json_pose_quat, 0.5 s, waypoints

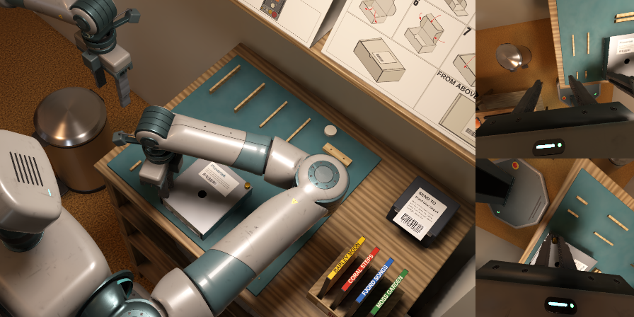R 379 29 69, 1 0 -100, 92 40 1, 18. L 437 251 185, 0 0 -100, 0 -100 0, 72. Base. Camera -27 -510 1331, 40 32 -86, 67 -74 3
{"right": {"position": [0.379, 0.029, 0.069], "rotation": [0.002, 0.547, 0.837, 0.003], "gripper": 0.018}, "left": {"position": [0.437, 0.251, 0.185], "rotation": [0.001, 1.000, 0.001, -0.002], "gripper": 0.072}, "base": [0.000, 0.000, 0.000]}

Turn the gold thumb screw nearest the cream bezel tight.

{"right": {"rotation": [0.004, -0.046, 0.999, 0.002]}}
